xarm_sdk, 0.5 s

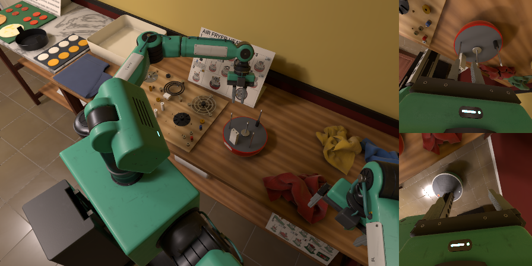R 351 -407 1286, 0 0 -100, 0 -100 0, 110. L 634 128 1067, -30 -28 -91, 68 -74 0, 28. Base. Camera -10 -323 1887, 40 43 -81, 74 -67 1
right.set_servo_cartesian([350.7, -407.3, 1286.4, -179.9, 0.1, 0.0])
right.set_gripper_position(850)
left.set_servo_cartesian([634.0, 128.0, 1067.4, 179.7, 24.6, 42.5])
left.set_gripper_position(214)
base.move(0.0, 0.0, 0.0)

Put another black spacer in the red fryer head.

right.set_servo_cartesian([350.7, -407.5, 1286.1, -179.9, 0.1, 0.0])
left.set_servo_cartesian([561.2, 236.1, 1046.2, 179.9, 25.0, 36.1])
left.set_gripper_position(245)
base.move(0.0, 0.2, 0.0)
